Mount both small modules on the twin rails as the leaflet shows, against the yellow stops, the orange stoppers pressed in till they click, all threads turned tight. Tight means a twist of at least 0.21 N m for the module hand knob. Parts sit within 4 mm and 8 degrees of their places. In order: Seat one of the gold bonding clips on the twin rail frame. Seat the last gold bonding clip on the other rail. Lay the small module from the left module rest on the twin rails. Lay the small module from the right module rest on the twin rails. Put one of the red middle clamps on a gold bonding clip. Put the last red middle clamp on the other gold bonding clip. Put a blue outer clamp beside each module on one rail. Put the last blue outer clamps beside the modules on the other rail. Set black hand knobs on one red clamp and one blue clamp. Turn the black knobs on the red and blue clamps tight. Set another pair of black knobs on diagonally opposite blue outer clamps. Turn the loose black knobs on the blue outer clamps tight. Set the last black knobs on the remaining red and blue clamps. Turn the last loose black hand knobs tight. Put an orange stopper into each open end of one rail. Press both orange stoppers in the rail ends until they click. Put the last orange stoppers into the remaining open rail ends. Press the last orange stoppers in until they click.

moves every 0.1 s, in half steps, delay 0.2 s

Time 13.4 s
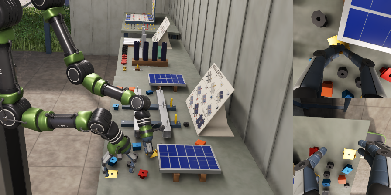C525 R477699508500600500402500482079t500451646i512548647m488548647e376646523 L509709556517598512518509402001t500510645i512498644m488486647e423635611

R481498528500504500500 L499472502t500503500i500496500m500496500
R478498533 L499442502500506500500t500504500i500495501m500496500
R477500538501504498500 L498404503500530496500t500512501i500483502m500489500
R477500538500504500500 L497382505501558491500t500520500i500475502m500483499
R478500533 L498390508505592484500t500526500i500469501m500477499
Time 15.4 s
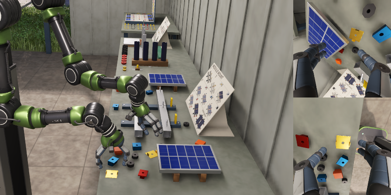C525 R470699520500600500401500487079t500451646i512548647m488548647e366646524 L510684559546586480466539586080t500549646i512452647m488452647e421635606

L503524507561628515500
L503528507555628521500
L504534505546628528500
L504538505539620533500
L504544505527594528500
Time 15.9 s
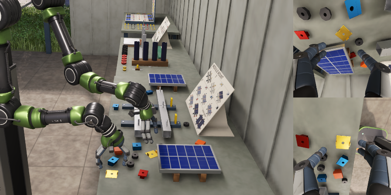C525 R470699520500600500401500487079t500451646i512548647m488548647e366646524 L511689560523596488544501590080t500549646i512452647m488452647e422634604

L502546504517566522500
L500534504507536511500
hold
L496504502500506500500
hold
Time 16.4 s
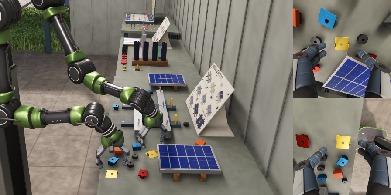C525 R470699520500600500401500487079t500451646i512548647m488548647e366646524 L512698561500600500589500545080t500549646i512452647m488452647e426631603

L499500502500500500500
hold
L499498502
hold
hold
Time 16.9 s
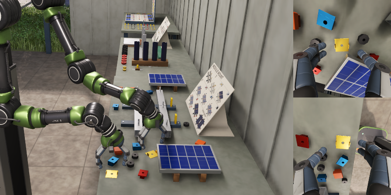C525 R470699520500600500401500487079t500451646i512548647m488548647e366646524 L512699561500600500591500542080t500549646i512452647m488452647e426631604

hold
R497514501t500508500i500492500m500492500 L499514502500504500500t500492500i500509500m500508500
R497530501t500512500i500488500m500488500 L499532502500508500500t500488500i500512500m500512500
R497548501t500512500i500488500m500488500 L499548502500510500500t500488500i500512500m500512500
R499552502t500512500i500488500m500488500 L499552502t500488500i500512500m500512500
R499542502t500501500i500499500m500499500 L499542502t500496500i500502500m500503500
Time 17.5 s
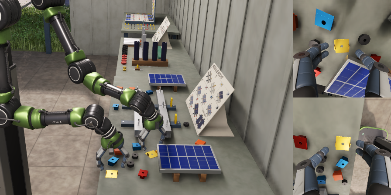C525 R470703520500600500401500487060t500461646i512538647m488538647e366646524 L512703561499600500592500539060t500539646i512462647m488462647e426631604

R499526502t500505499i500496499m500496499 L499528502t500496499i500503499m500503499
R499512502t500504500i500496500m500496500 Lt500497500i500503500m500504500
Rt500505500i500495500m500495500 Lt500495500i500505500m500505500
Rt500504500i500495500m500495500 Lm500505500
Rt500501500i500499500m500499500 Lt500499500i500501500m500501500
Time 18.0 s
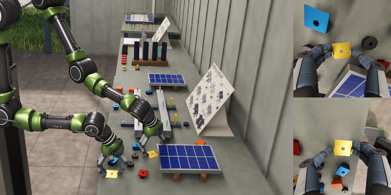C525 R470709520500600500401500487045t500469646i512531647m488531647e366646524 L512709561499600500592500538046t500532645i512469646m488469647e428630603

Rt500504499i500498499m500497499 Lt500497499i500502500m500503499
Rt500508498i500496499m500494499 Lt500493498i500504499m500506499
Rt500509498i500495499 Lt500492498i500505499m500507499
Rt500509498i500495499m500492498 Lt500491498i500505499m500509498
R497494501m500490498 L490488505499500497500
R497488501i500497500m500489498 L476472516497498493500i500503500m500511498
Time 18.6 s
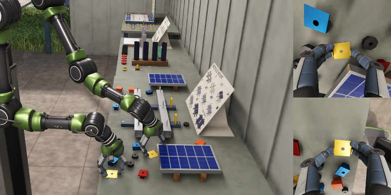C525 R470709520500600500401500487040t500471645i512527646m488531647e366646524 L512709561500600500592500538041t500529645i512473646m488469647e428630603

R497476501 L455450532492490486500t500493499
R496464502 L435432547484474476500
R496450502 L423416563473450467500
R498440503 L419410577461422460500
R499430502 L425410586449400460500t500494499m500509498
